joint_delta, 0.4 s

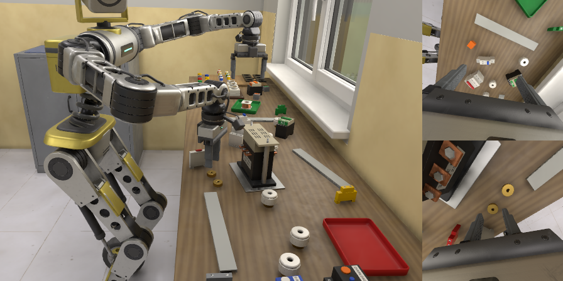R joints 80 47 -93 110 80 -83 -99, 410 -180 56, 1 0 -100, -30 -95 -1, 42. L joints 104 44 -94 83 99 -97 -33, 505 249 225, 0 0 -100, 95 31 0, 110. Torso joints 367. Base. Camera 480 -1080 502, -8 92 -39, 99 10 3

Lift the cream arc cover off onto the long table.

R594488545484601411665518 B500500500
